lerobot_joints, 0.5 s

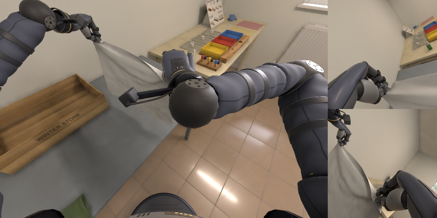R joints 91 20 -76 138 24 -115 87, 459 -12 370, 61 5 -79, 79 6 62, 0, tips 15 40 125, 23 51 126, 3 50 126, -12 47 122, -27 49 109. L joints 83 51 -60 85 60 -54 24, 719 293 371, 43 -8 -90, -88 16 -44, 0, tips 15 -45 122, 22 -54 125, 4 -55 124, -13 -51 122, -28 -53 110. Torso joints 698. Base. Head 0 50. Camera 127 0 605, 64 0 -77, 0 -100 0
{"right_j1.pos": 90.7, "right_j2.pos": 20.4, "right_j3.pos": -75.8, "right_j4.pos": 137.7, "right_j5.pos": 23.6, "right_j6.pos": -115.1, "right_j7.pos": 86.9, "right_grip.pos": 0, "right_thumb_x.pos": 14.8, "right_thumb_y.pos": 39.7, "right_thumb_z.pos": 125.2, "right_index_x.pos": 22.8, "right_index_y.pos": 50.9, "right_index_z.pos": 125.9, "right_middle_x.pos": 3.1, "right_middle_y.pos": 50.2, "right_middle_z.pos": 126.2, "right_ring_x.pos": -12.5, "right_ring_y.pos": 47.2, "right_ring_z.pos": 121.8, "right_little_x.pos": -27.3, "right_little_y.pos": 48.9, "right_little_z.pos": 108.7, "left_j1.pos": 82.7, "left_j2.pos": 51.0, "left_j3.pos": -60.3, "left_j4.pos": 84.9, "left_j5.pos": 59.6, "left_j6.pos": -54.3, "left_j7.pos": 23.8, "left_grip.pos": 0, "left_thumb_x.pos": 15.5, "left_thumb_y.pos": -44.6, "left_thumb_z.pos": 121.9, "left_index_x.pos": 21.9, "left_index_y.pos": -54.5, "left_index_z.pos": 125.2, "left_middle_x.pos": 3.8, "left_middle_y.pos": -54.9, "left_middle_z.pos": 124.2, "left_ring_x.pos": -12.8, "left_ring_y.pos": -51.4, "left_ring_z.pos": 121.8, "left_little_x.pos": -28.0, "left_little_y.pos": -53.2, "left_little_z.pos": 109.6, "t1.pos": 697.7, "forward.pos": 0.0, "left.pos": 0.0, "turn_left.pos": 0.0, "pan.pos": 0.1, "tilt.pos": 50.0}

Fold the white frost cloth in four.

{"right_j1.pos": 92.1, "right_j2.pos": 21.0, "right_j3.pos": -84.7, "right_j4.pos": 139.3, "right_j5.pos": 21.3, "right_j6.pos": -113.7, "right_j7.pos": 94.1, "right_grip.pos": 0, "right_thumb_x.pos": 17.4, "right_thumb_y.pos": 60.1, "right_thumb_z.pos": 116.9, "right_index_x.pos": 20.0, "right_index_y.pos": 38.8, "right_index_z.pos": 121.5, "right_middle_x.pos": 4.5, "right_middle_y.pos": 44.7, "right_middle_z.pos": 123.1, "right_ring_x.pos": -12.4, "right_ring_y.pos": 47.6, "right_ring_z.pos": 121.7, "right_little_x.pos": -27.3, "right_little_y.pos": 48.8, "right_little_z.pos": 108.7, "left_j1.pos": 79.1, "left_j2.pos": 52.3, "left_j3.pos": -61.1, "left_j4.pos": 87.1, "left_j5.pos": 55.2, "left_j6.pos": -51.8, "left_j7.pos": 28.2, "left_grip.pos": 1, "left_thumb_x.pos": 17.0, "left_thumb_y.pos": -54.1, "left_thumb_z.pos": 117.9, "left_index_x.pos": 20.8, "left_index_y.pos": -46.5, "left_index_z.pos": 122.1, "left_middle_x.pos": 4.7, "left_middle_y.pos": -53.1, "left_middle_z.pos": 123.9, "left_ring_x.pos": -12.8, "left_ring_y.pos": -52.0, "left_ring_z.pos": 121.7, "left_little_x.pos": -28.0, "left_little_y.pos": -53.1, "left_little_z.pos": 109.6, "t1.pos": 697.1, "forward.pos": 0.0, "left.pos": 0.0, "turn_left.pos": 0.0, "pan.pos": 0.1, "tilt.pos": 50.0}
